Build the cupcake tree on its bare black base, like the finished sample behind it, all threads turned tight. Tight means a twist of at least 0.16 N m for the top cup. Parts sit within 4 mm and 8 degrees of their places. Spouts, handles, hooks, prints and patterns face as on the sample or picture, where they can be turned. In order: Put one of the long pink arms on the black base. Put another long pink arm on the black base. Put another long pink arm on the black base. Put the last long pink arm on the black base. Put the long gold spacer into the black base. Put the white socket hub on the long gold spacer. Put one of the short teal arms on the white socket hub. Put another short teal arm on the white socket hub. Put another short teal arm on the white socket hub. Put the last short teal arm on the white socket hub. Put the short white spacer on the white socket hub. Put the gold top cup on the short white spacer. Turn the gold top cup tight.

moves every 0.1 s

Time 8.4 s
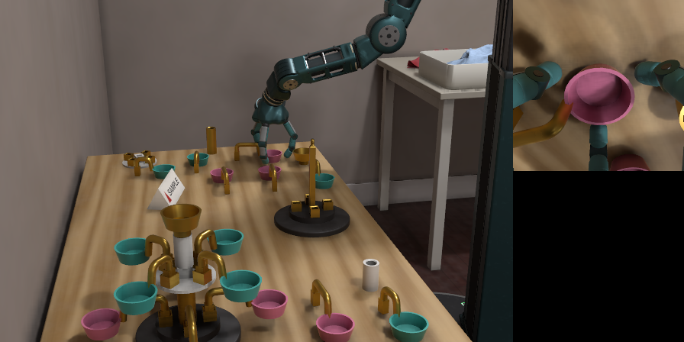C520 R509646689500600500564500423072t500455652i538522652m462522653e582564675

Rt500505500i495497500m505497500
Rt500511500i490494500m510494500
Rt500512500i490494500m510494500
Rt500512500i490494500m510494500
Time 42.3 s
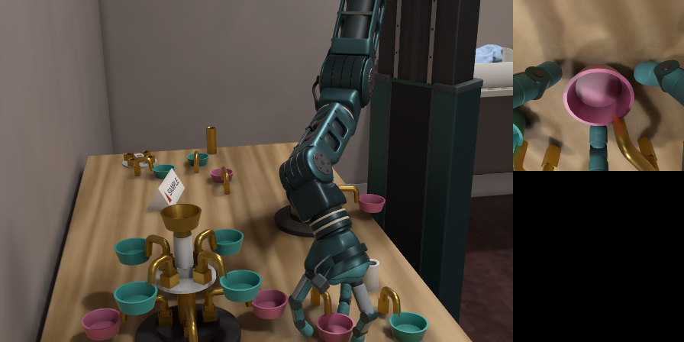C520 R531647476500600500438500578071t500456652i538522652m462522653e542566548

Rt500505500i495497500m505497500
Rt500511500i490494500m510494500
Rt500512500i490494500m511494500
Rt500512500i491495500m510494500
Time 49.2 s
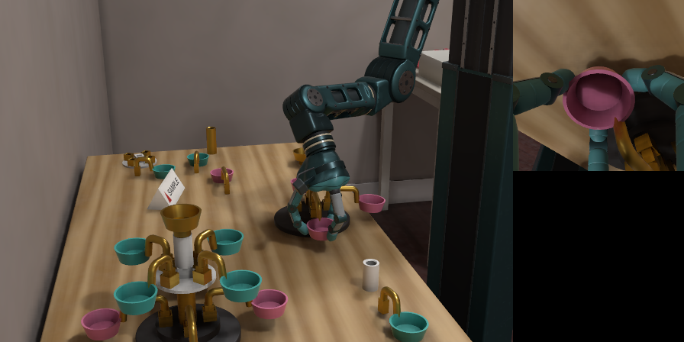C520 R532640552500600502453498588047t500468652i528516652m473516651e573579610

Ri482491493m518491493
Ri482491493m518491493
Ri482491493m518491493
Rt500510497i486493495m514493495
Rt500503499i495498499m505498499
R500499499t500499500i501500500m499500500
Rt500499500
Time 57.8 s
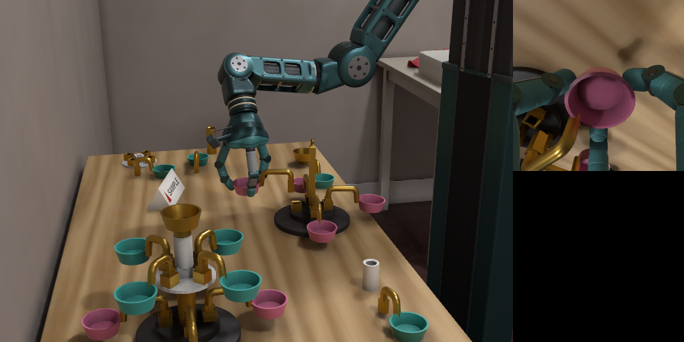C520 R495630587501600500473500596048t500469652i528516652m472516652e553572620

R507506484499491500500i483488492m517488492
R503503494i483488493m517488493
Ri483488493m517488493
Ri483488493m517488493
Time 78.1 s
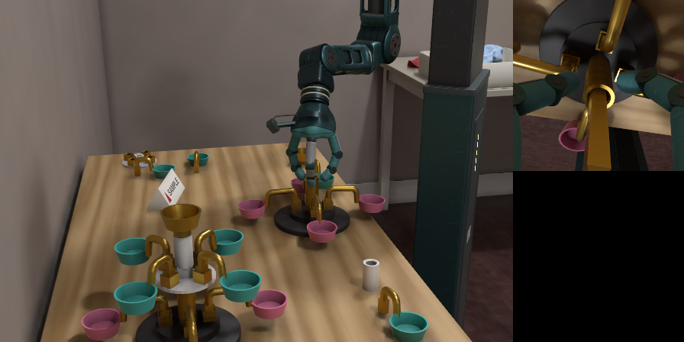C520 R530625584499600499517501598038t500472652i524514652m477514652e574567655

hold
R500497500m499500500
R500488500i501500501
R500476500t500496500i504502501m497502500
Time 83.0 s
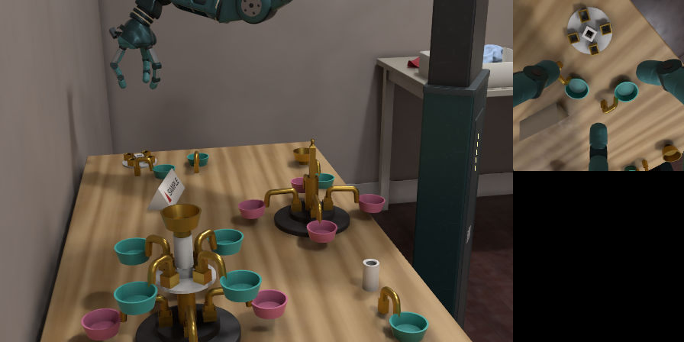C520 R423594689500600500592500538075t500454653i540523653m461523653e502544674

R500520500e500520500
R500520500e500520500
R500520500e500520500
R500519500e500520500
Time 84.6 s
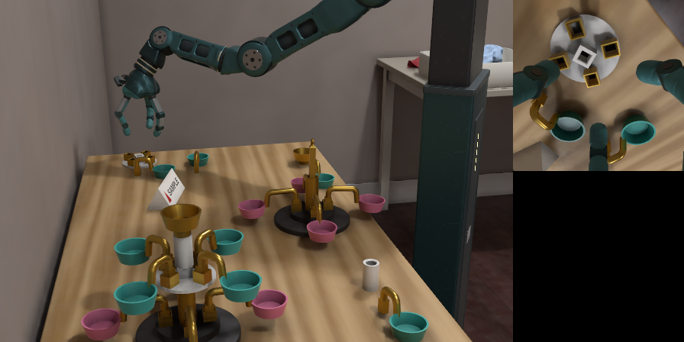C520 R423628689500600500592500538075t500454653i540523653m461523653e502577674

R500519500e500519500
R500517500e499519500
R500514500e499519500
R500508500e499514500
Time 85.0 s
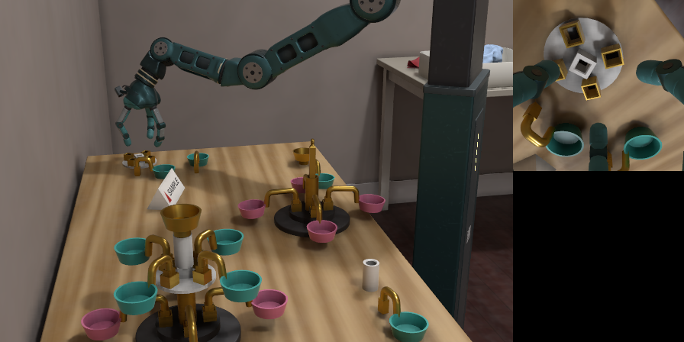C520 R423635689500600500592500538075t500454653i540523653m461523653e502585674

R500503500
hold
hold
hold
hold
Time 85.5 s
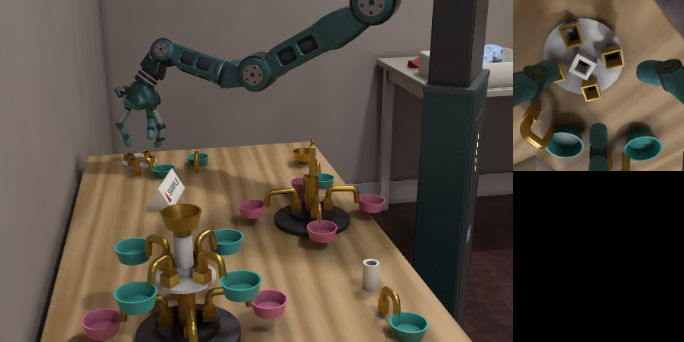C520 R423635689499600501592500538075t500454653i540523653m461523653e501586674

R500504500
R501507500500500499500
R501511500
R500514500499501500500
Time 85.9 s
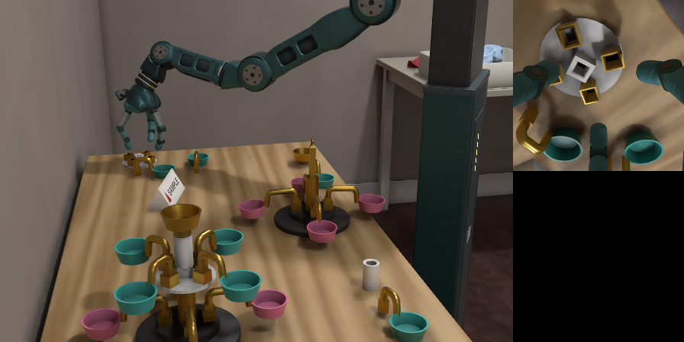C520 R423637689500600500592499538075t500454653i540523653m461523653e502586674

R500517500
R500517500500500500500
R500515500
R500512500
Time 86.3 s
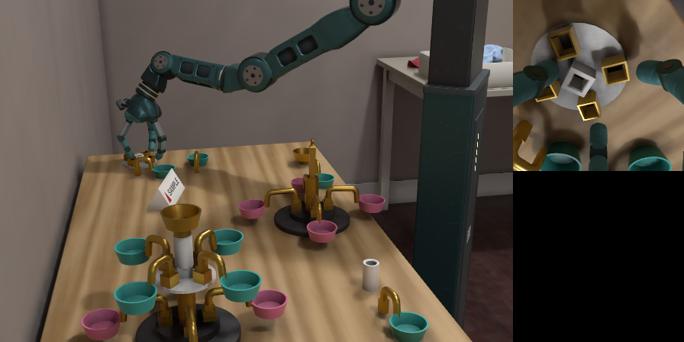C520 R423644689501600500593499538075t500454653i540523653m461523653e502587674

R500508500
R500505500
hold
hold
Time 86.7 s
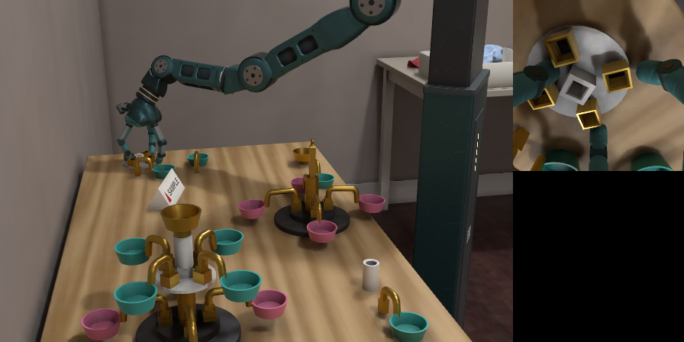C520 R423646689500600500593500538075t500454653i540523653m461523653e502587674

Rt500503500i497498500m502499500
Rt500509500i492496500m507496500
Rt500512500i490494500m510494500
Rt500503499i497498499m503498499
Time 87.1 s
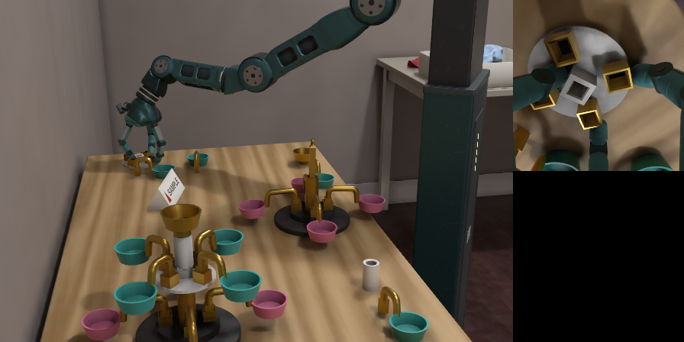C520 R423646689500600500593500538062t500460653i534520653m466520653e502587674

Rt500507498i490494497m509495497
Rt500512496i483490494m515491495
Rt500516496i480488493m519489494
Ri481489493
Rm517490494
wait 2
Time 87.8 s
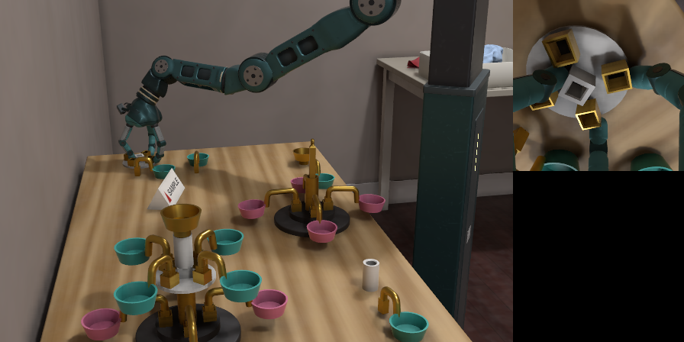C520 R423646689500600500593500538057t500462652i532518652m469518652e502587674

R500490500
R502480500
R508476498500499499500
R517481496
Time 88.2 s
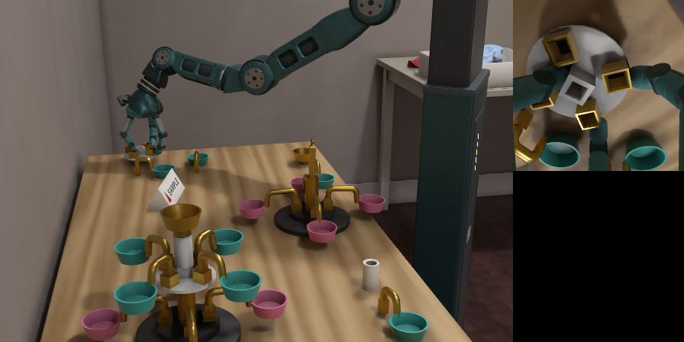C520 R426639689501600500592499539057t500462652i532518652m469518652e503589674

R527489494
R535496492
R533501492500501500500
R525501493
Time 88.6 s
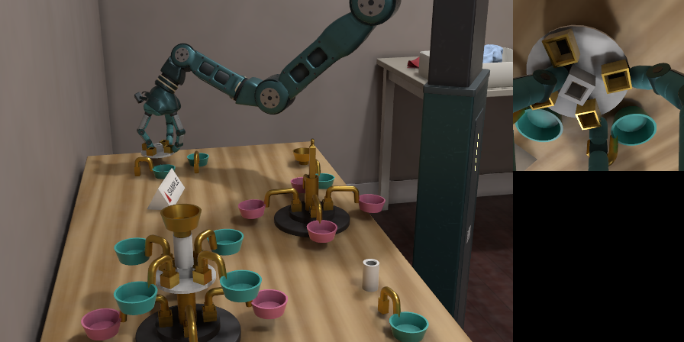C520 R438638686500600500592500538057t500462652i532518652m469518652e512601671

R513501496i482488493m516490494
Ri482488493m516490494
Ri482488493m516489494
Ri483488493m516489494
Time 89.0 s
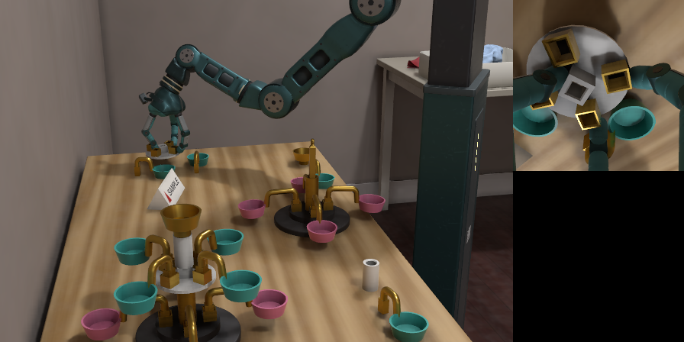C520 R440638685501600500592499538057t500462652i532518652m469518652e515603671

R500499500i483488493m516489494
R500496500i483488493m516489494
R500491500i483488493m516489494e501493500
R500486500i483488493m516489494e501486500
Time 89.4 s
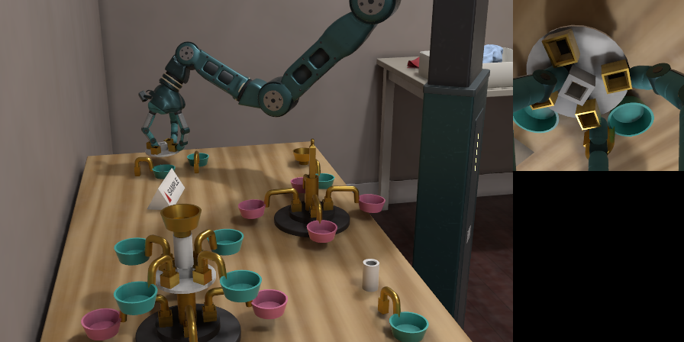C520 R440636685501600500592499538057t500462652i532518652m469518652e514602671

R500481500i483488494m516489494e501481500
R501477499i483488494m516489494e500480500
R500474500i483488493m516489494e500479500
R500477500i483487493m516489494e500479500
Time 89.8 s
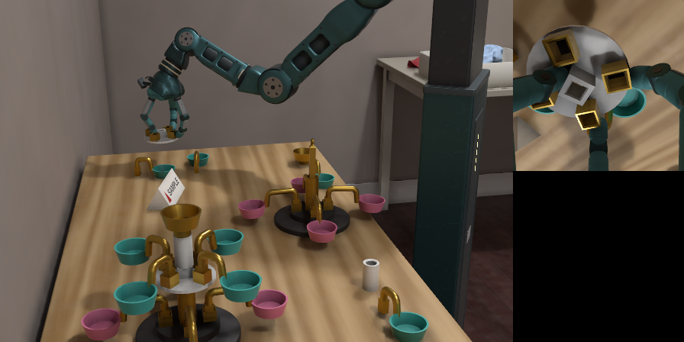C520 R441626685501600500592499538057t500462652i532518652m469518652e514594671

R500479500i483487493m516489494e501479500
R500479500i483487493m516489494e501479500
R500478500i483487493m516489494e501479500
R500477500i483487493m516489494e500479500
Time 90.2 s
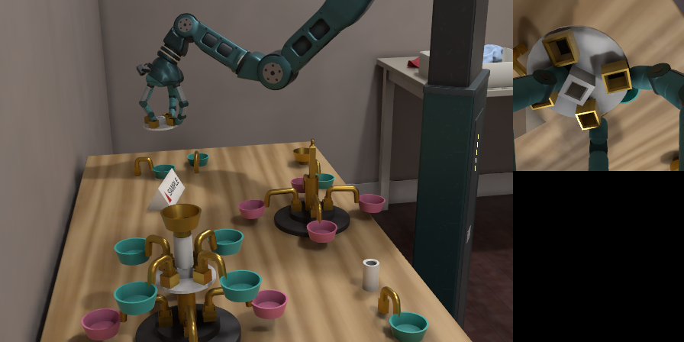C520 R441617685501600500592499538057t500462652i532518652m469518652e514585671

R500478500i483487493m516489494e501480500
R500480500i483487493m516489494e501480500
R500479500i483487493m516488494e501480500
R500480500i483487493m516488494e501480500
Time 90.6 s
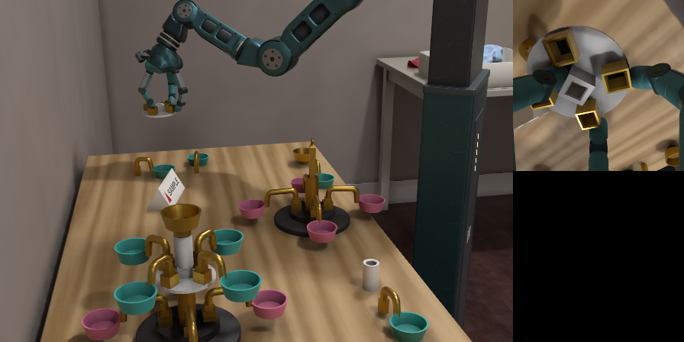C520 R441610685501600500592499538057t500462652i532518652m469518652e514576671

R500479500i484487493m516488494e501480500
R500479500i484487493m516488494e501480500
R500480500i484487493m516488494e501480500
R500480500i484487494m516488494e501480500
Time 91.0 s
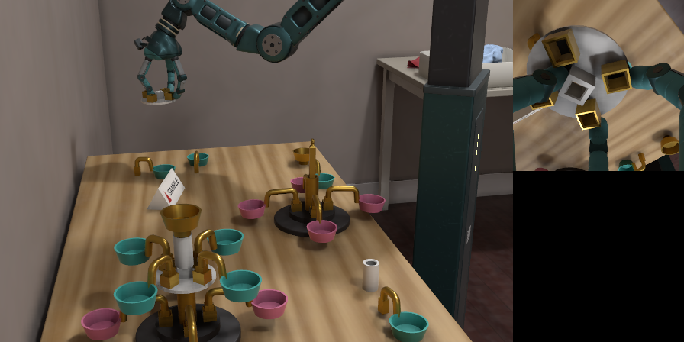C520 R440600685501600500592499538057t500462652i532518652m469518652e514568671

R501479500i484486494m516488494e501480500
R501479500i484486494m515488494e501480500
R500479500i484486493m515488494e501480500
R500481500i484486493m515488494e501480500
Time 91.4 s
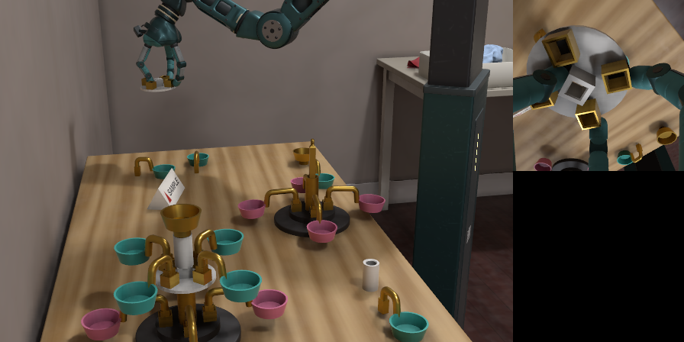C520 R441593685501600500592499538057t500462652i532518652m469518652e514559671

R500484500i484486493m515488494e502481500
R500490500i484486493m515488494e502487499
Ri484486494m515488494e502494500
Ri484486494m515488494
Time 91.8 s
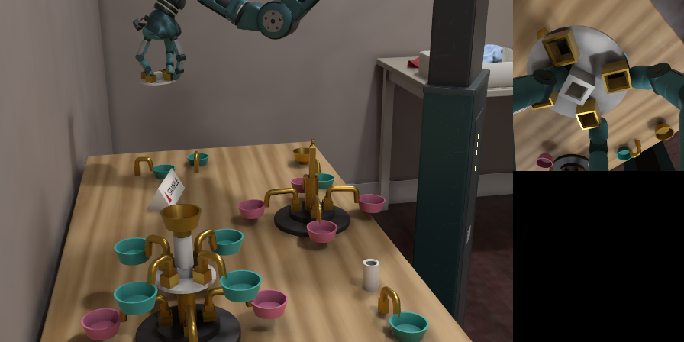C520 R441588685501600500592499538057t500462652i532518652m469518652e515553671

Ri484486494m515488494
Ri484486493m515487494
Ri484486493m515487494
R502499498i484485493m515487494
R507499492500499501500i484485493m515487494
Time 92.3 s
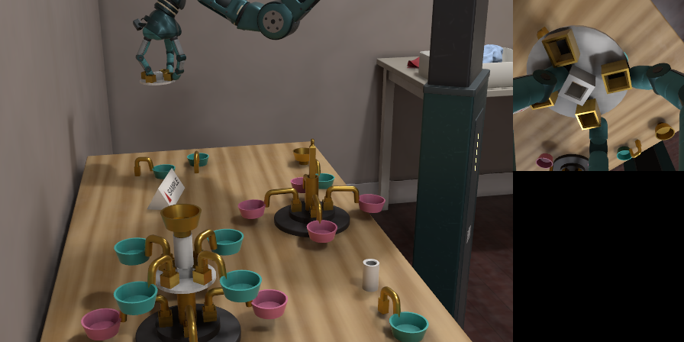C520 R441588684501600500592499538057t500462652i532518652m469518652e515553670

R513500483500496501500i484485493m515487494
R522500473500493500500i484485493m515487494
R530501464500491500500i485485493m515487494
R536502457500490500500i485485493m515487494
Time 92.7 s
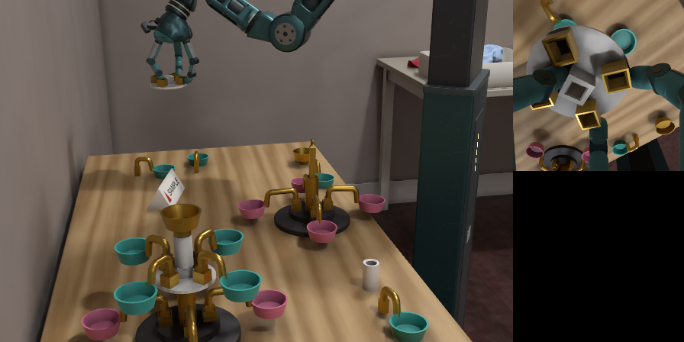C520 R451589672500600500588500548057t500462652i532518652m469518652e521560665

R539502454500489500500i485485493m515487494
R541501453499487500500i485485493m515487494
R541501453499487500500t500515495i485485493m515487494
R541501454500487499500i485485493m515487494
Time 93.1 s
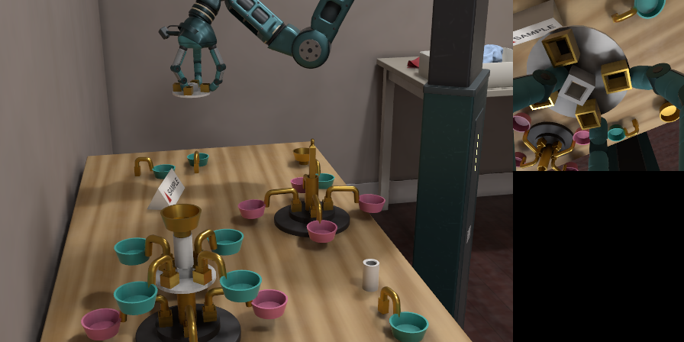C520 R467590652499600500578501562057t500462652i532518652m469518652e534569656

R541501454500486499500i485485493m515487494
R542501453499484499500i485485494m515487495
R543500454499484499500i485485494m514487495
R543500454500483500500i485485494m514487495
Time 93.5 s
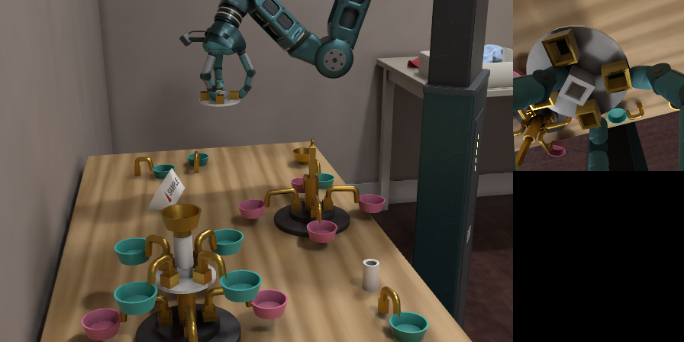C520 R485590633499600500562500578057t500462652i532518652m469518652e546573650

R543500455500482500500i485485494m515487494
R544500455499480499500t500516496i485485494m515487494
R544500456499480499500i485485494m514487494
R544500456499479499500i485485494m514487494
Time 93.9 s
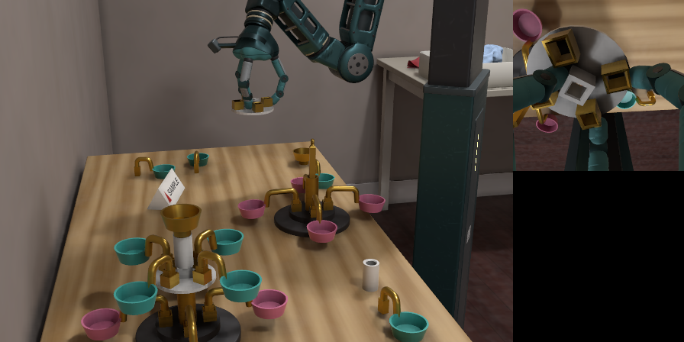C520 R501590616499600500541500591057t500462652i532518652m469518652e556576646

R544500457499478500500i485485493m514487494
R544502457498477500500i485485493m514487494
R543504458498477500500t500516495i485485494m514487494
R539507463498480499500i485485494m514487494
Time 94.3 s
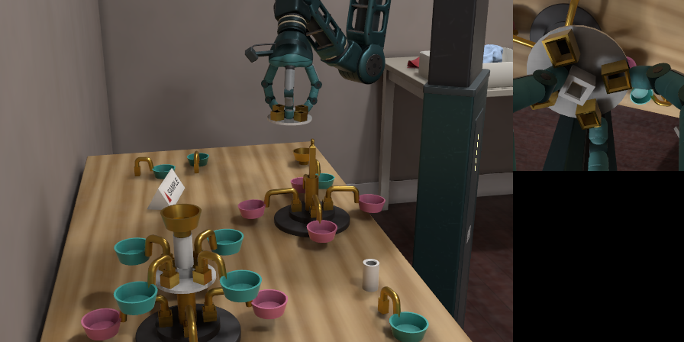C520 R519591598499600499510501600057t500462652i532518652m469518652e562576645

R532510470498484499500i485485494m514487494
R521512480499490499500i485485494m514487494
R511512489500494499500i485485494m514487494
R504508495i485485494m514487494
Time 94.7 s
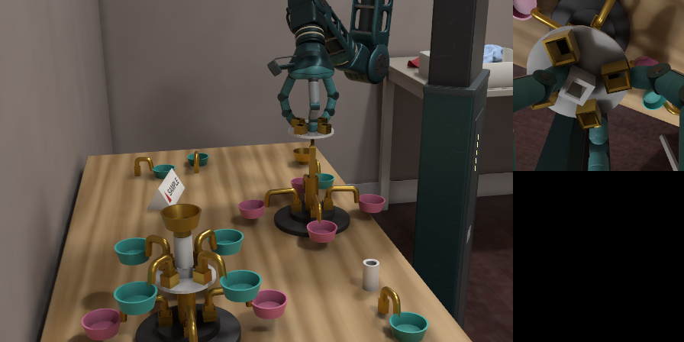C520 R529596589500600499492501600057t500462652i532518652m469518652e565577645

Ri485485494m514487494
Ri485485494m514487494
Ri485485494m514487494
Ri485485494m514487494
R500501501i485485494m514487494
R501503502501499499500i485485494m514487494
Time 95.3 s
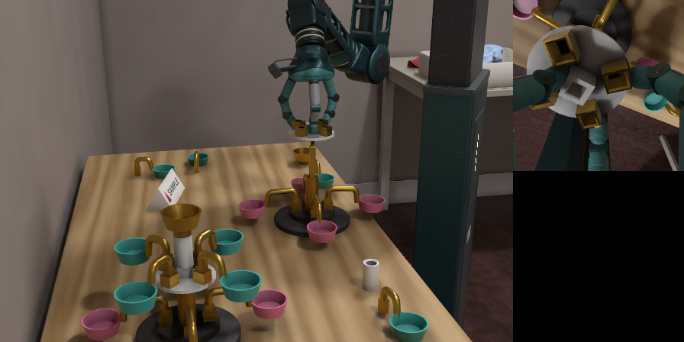C520 R529597589500600499492501600057t500462652i532518652m469518652e566577646

R501506502i485485494m514487494
R501507501i485484494m514487494
R500508501i486484494m514487494
R500508501i486484493m513487494
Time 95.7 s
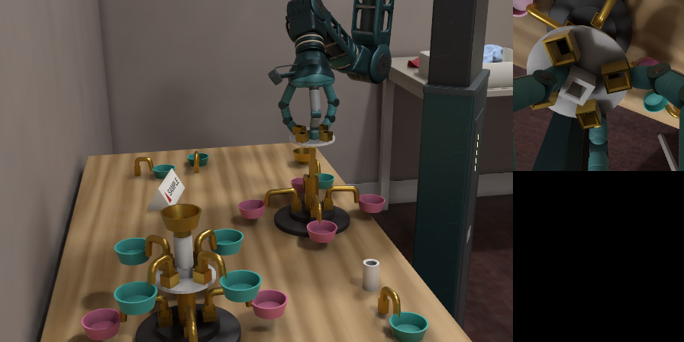C520 R529600589501600500492501600057t500462652i532518652m469518652e567577647

R500507500i486484494m513487495
R500505500i486484494m513487495
R500504500i486484494m513487495
R500504500i486484494m513487495
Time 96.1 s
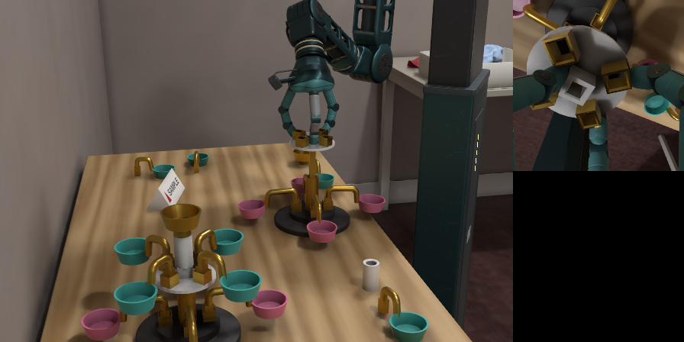C520 R529602589501600500492501600057t500462652i532518652m469518652e568577648

R500505500i486484494m513487495
R500505500i486484494m513487495
R500506500i486484494m513487495
R500508500i486484494m513487495
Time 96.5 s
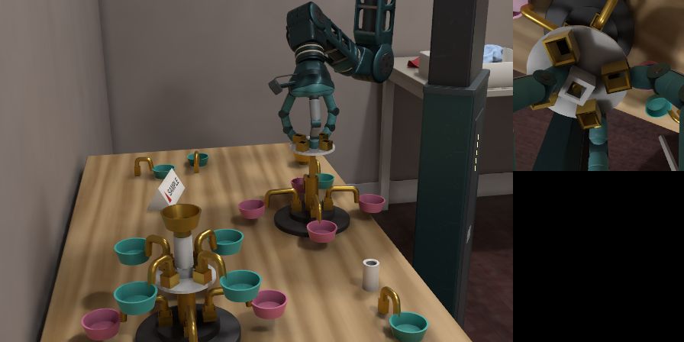C520 R529604589501600500492501600057t500462652i532518652m469518652e569577649

R500512500i486484494m513487495
R500515500i486484494m513487495
R500518500i486484494m513487495
R500519500i486484494m513487495
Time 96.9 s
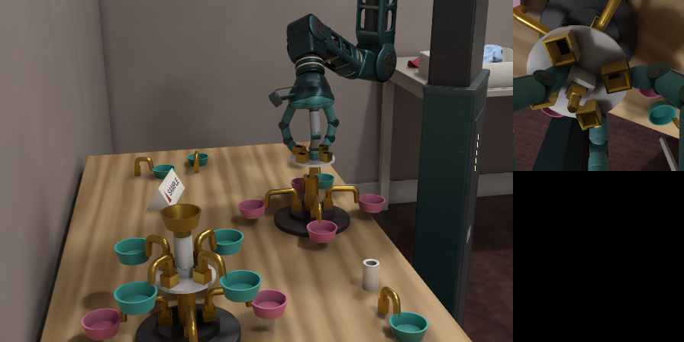C520 R529612589501600500492500600057t500462652i532518652m469518652e571577651

R500518500i486484494m513487495
R500517500i486484494m513487495
R500514500i486484494m513487495
R500512500i486484494m513487495
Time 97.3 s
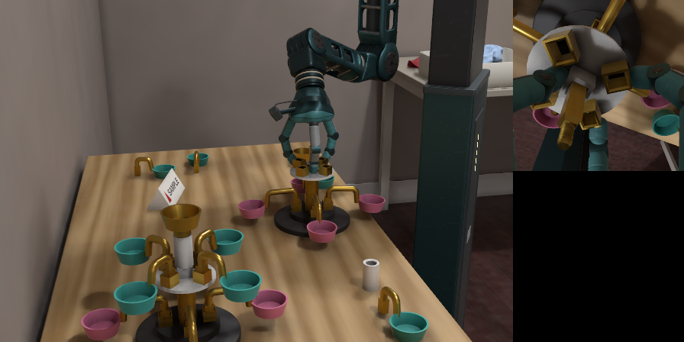C520 R529618589501600500492501600057t500462652i532518652m469518652e572577652

R499508500i486484494m513487495
R499504500i486484494m513487495
R500501500i486484494m513487495
Rt500515496i486484494m513487495
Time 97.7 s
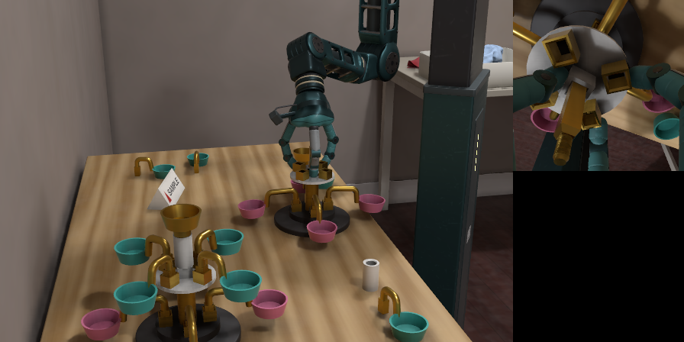C520 R529620589501600499492501600057t500462652i532518652m469518652e573577653

Ri486484494m513487495
Ri486484494m513487495
Rt500510497i489490496m509491496
Rt500503499i497497499m503497499
R499500500t500499500i501500500m499500500
R499499500t500499500i501501500m499501500
R500498500t500499500i501501500m499501500
R500498500t500498500i502501500m498501500
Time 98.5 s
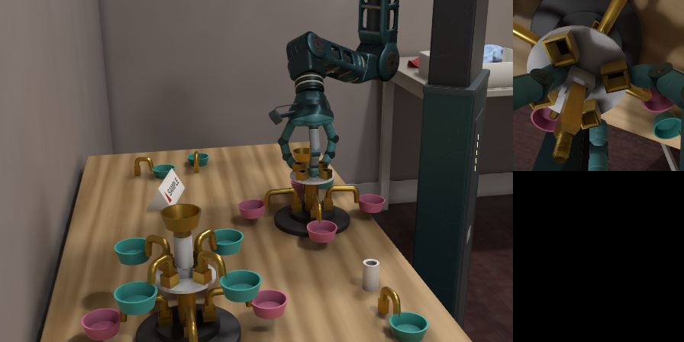C520 R529620589501600499492501600062t500460652i534519652m466519652e573577653

R500498500t500494500i506503500m494503500
Rt500494500i506503500m494504500
hold
hold
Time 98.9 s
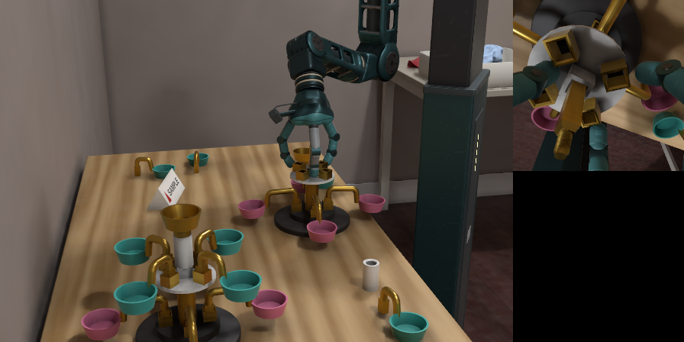C520 R529619589501600499492501600074t500454652i539522652m461522652e573577653

hold
R500491500
R500479500t500502500i499500500m501499500
R500466500t500504500i495497500m505497500
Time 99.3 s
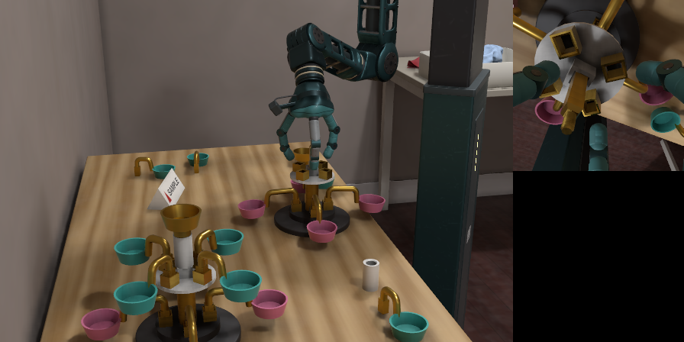C520 R529614589501600499492501600074t500455652i539523652m461523652e572577652

R499459501t500502500i499500500m501499500
R495461503499503500500t500505499i493496499m506496499
R488469507498507501500t500499500i502501500m499501500
R478482517499513501500m498501501
